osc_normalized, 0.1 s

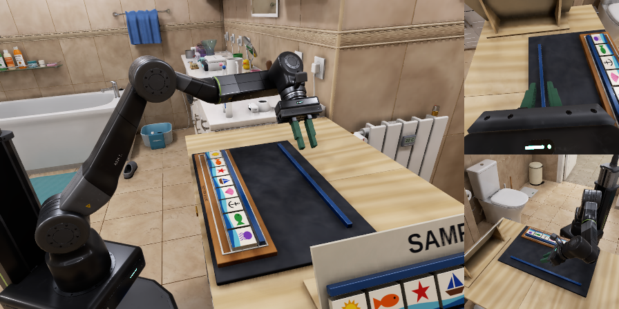R 645 265 113, 33 -61 -72, -88 -48 -1, 22. Base. Camera 663 -418 430, -28 85 -45, 96 28 -6

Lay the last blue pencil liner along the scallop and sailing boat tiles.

[0.006, -0.003, -0.102, 0.000, 0.000, 0.000, 0.60, 0.000, 0.000, 0.000]
